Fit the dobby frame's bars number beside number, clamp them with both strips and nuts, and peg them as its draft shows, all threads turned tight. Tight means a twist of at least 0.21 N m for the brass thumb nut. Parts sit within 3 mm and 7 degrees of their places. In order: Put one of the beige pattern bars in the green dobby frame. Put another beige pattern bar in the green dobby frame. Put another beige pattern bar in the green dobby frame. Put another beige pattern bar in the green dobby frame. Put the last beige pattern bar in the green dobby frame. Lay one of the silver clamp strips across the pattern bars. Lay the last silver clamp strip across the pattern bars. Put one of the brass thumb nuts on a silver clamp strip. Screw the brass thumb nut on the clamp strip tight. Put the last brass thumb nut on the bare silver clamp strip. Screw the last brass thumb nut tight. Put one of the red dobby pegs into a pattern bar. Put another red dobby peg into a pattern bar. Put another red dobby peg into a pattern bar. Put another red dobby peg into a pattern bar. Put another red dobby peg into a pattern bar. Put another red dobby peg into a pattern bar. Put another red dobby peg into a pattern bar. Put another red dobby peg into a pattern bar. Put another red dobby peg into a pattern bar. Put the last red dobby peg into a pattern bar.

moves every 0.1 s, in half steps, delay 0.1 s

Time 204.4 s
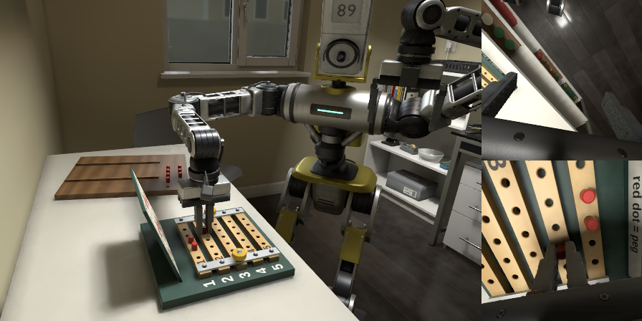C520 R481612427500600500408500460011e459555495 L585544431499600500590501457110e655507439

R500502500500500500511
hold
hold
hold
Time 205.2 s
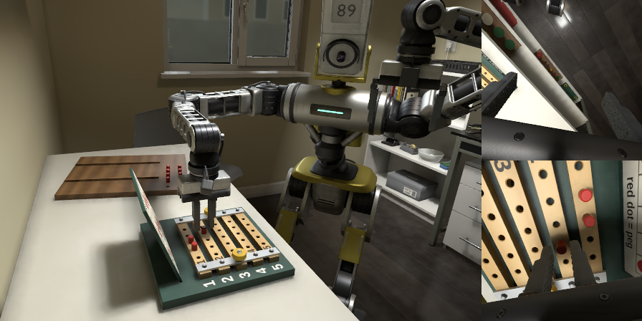C520 R481606428500600500408500460022e458553497 L585544431499600500590501457110e655507439

R460472583500506500500
R455490597500508500500e457492597
R451504602500508500500e465494605
R451508604502508500500
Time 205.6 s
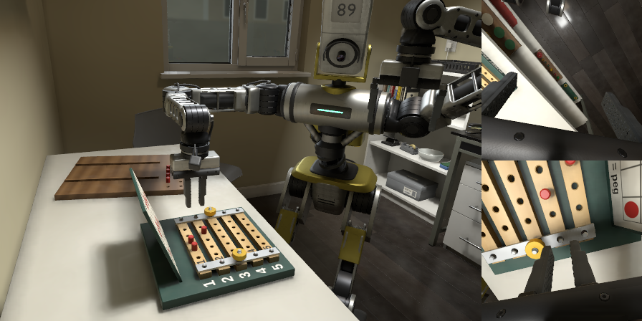C520 R473603444500600499407500464022e451551510 L585544431499600500590501457110e655506439

R451508604502508500500
R451506602502508500500
R451508602500508498500
R451508602500508498500
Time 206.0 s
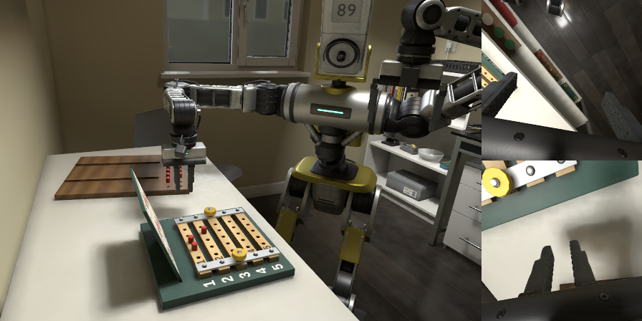C520 R461605469500600500404500471022e447552540 L585544431499600500590501457110e655507439

R451506604502508500500
R449506602502508500500
R451508602500508500500
R451508602500508500500
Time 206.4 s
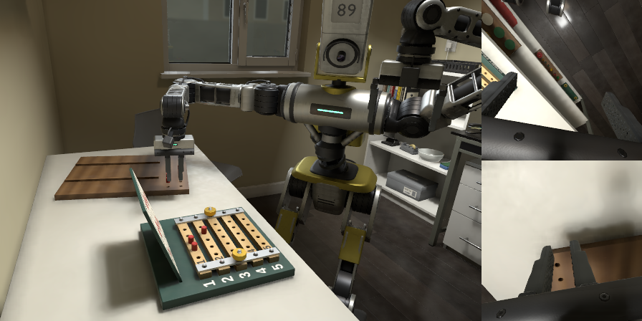C520 R451606488500600500403500476022e450552558 L585544431499600500590501457110e655507439

R456504591502506500500
R466504571502504500500
R481504543
R492502519500502500500
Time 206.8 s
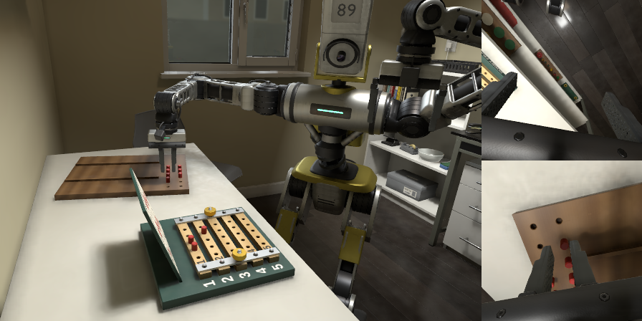C520 R443607506500600500402500479022e458551575 L585544431499600500590501457110e655507439

hold
hold
hold
hold
R500520498
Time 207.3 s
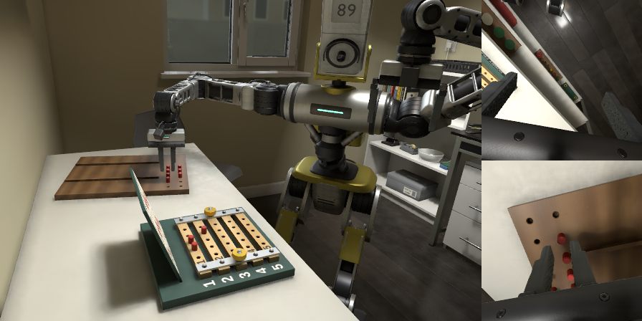C520 R443607507500600500402500480022e459551577 L585544431499600500590501457110e655507439

R500540498
R500546500
R500540500
R500524500
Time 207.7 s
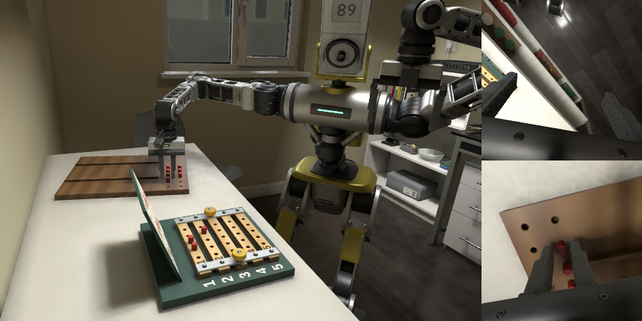C520 R443616506500600500402500480022e458551576 L585544431499600500590501457110e655507439

hold
hold
hold
R500500500500500500478
hold
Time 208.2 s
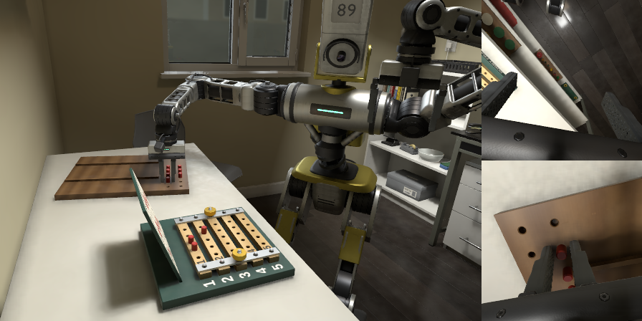C520 R443617507500600500402500480020e458551576 L585544431499600500590501457110e655507439

hold
hold
R500486500
R500462500e500506502
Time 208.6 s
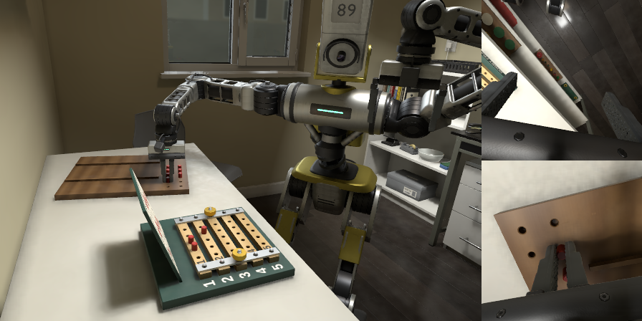C520 R443616507500600500402500480011e458550576 L585544431499600500590501457110e655507439

R504436493e498508498
R510416480500498500500
R522424456500496500500
R534454426502494500500
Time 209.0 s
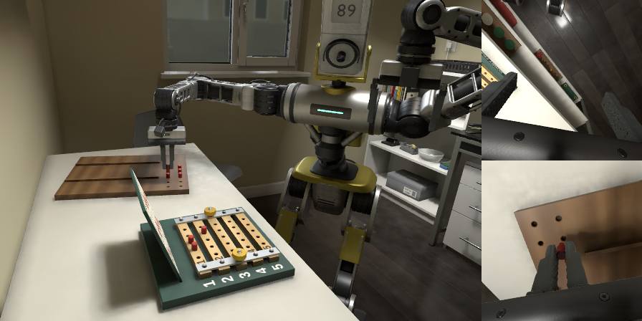C520 R445600502500600499402499479011e456551573 L585544431499600500590501457110e655507439

R545482405502492500500
R549496398500492500500
R549500398498492500500
R549502398498490500500e478494395 Le500498500
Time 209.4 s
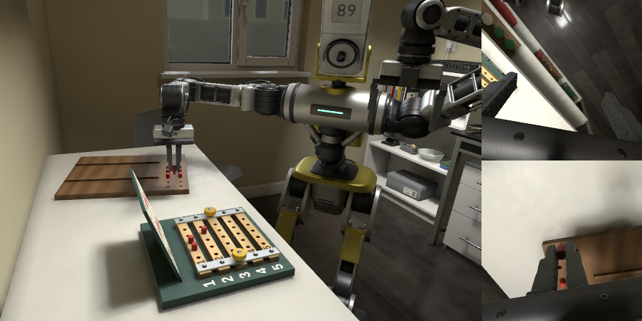C520 R454598484499600500403500474011e450551558 L585544431499600500590500457110e655507439

R549502398500490500500e486490393
R549502398500492500500
R551502398498492500500
R549502398498492500500
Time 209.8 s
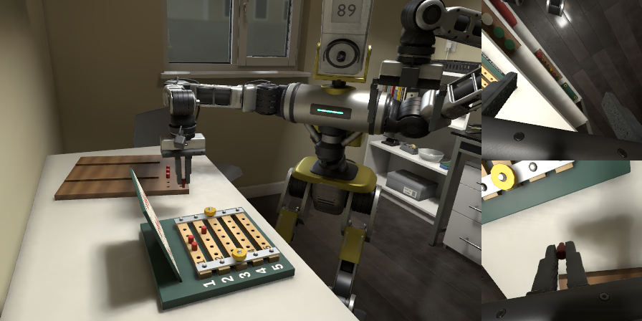C520 R466598460500600501406500467011e447550529 L585544431499600500590500457110e655507439

R549502398498492500500
R548502400500492500500
R544500411500492500500
R533500431498494500500
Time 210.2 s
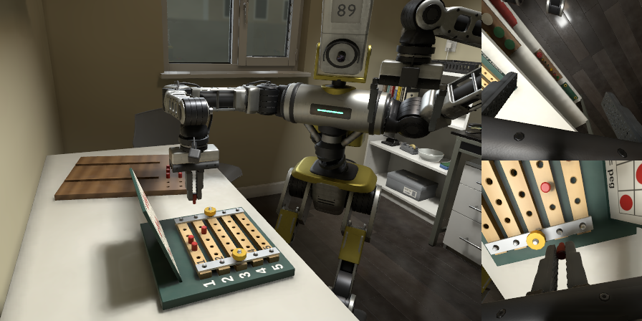C520 R475599441500600501407500462011e451550511 L585544431499600500590500457110e655507439

R519500457498496500500
R508500483
hold
hold
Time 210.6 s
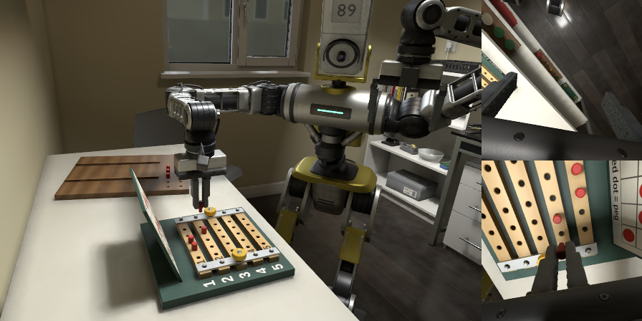C520 R478599433500600500408500460011e455550501 L585544431499600500590501457110e655507439

hold
R500522500
R500544500
R500552500
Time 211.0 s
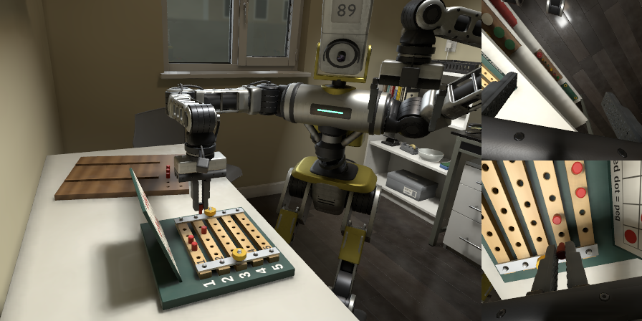C520 R478602433500600500408500460011e455551501 L585544431499600500590501457110e655507439

R500546500
R500540498
R500532500
R500518500
